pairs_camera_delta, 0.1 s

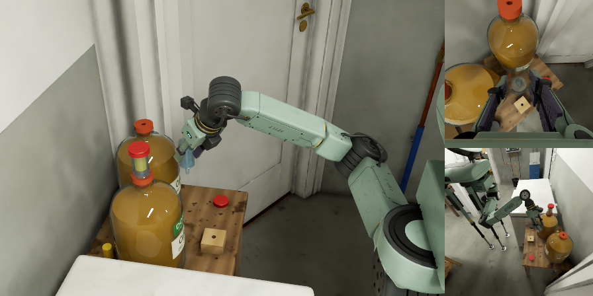R -88 10 1138, -37 46 81, 74 -38 56, 39. Base. Camera 945, 0 -82 -57

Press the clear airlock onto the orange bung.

position x=-27 y=-45 z=-6 rotation rx=+0.5 ry=-0.8 rz=-0.2 grip=-37 | base forward=+0 left=+0 turn_left=+0.0
